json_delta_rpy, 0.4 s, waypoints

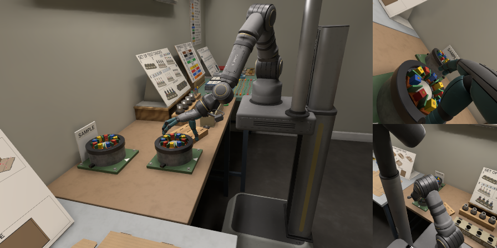R 346 411 914, 28 8 -96, 89 36 29, 81, tips 13 -22 97, 18 100 98, 3 101 99. Base. Camera 76 1114 1274, 30 -87 -38, -95 -31 -5

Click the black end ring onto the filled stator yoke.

{"arm": {"position": {"x": -9.0, "y": -0.8, "z": 55.6}, "rotation": {"roll": 1.0, "pitch": 4.4, "yaw": 0.4}, "thumb": {"thumb_x": -0.2, "thumb_y": 0.1, "thumb_z": 0.3}, "index": {"index_x": -0.1, "index_y": 0.2, "index_z": -0.1}, "middle": {"middle_x": 0.0, "middle_y": -0.1, "middle_z": 0.6}}}
